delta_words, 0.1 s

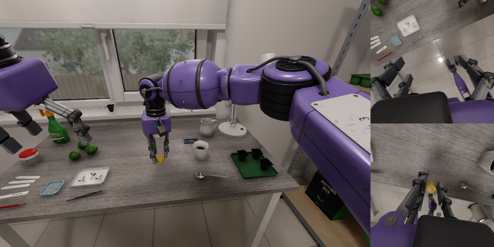R -95 370 449, 0 100 0, 99 0 14, 29. L -279 194 271, 4 98 18, 100 -3 -7, 128. Camera 492, 0 48 88, 100 0 0

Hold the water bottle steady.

R left 2 up 55 away 3 tipaway 0 close 9 L down 23 away 56 tipaway 7 cw 4 tipright 1
